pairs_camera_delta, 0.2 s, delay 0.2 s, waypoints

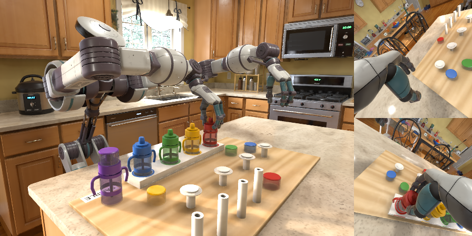R 147 23 1032, 1 98 22, 60 17 -78, 49, tips 21 23 153, 34 92 154, 8 91 154. L 453 -77 1071, 0 98 21, -32 -20 93, 71, tips 21 -12 153, 34 -103 155, 9 -104 154. Base. Camera 373, 0 -98 -21

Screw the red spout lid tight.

R: position x=+0 y=+8 z=+3 rotation rx=-0.1 ry=+46.5 rz=+10.9 grip=-14 thumb thumb_x=+4 thumb_y=+36 thumb_z=-10 index index_x=-2 index_y=-19 index_z=-4 middle middle_x=+0 middle_y=-18 middle_z=-5 | L: position x=+0 y=+1 z=-1 rotation rx=-0.2 ry=+0.4 rz=+0.2 grip=+1 thumb thumb_x=+0 thumb_y=+0 thumb_z=+0 index index_x=+0 index_y=+0 index_z=+0 middle middle_x=+0 middle_y=+0 middle_z=+0 | base forward=-1 left=+0 turn_left=+0.0
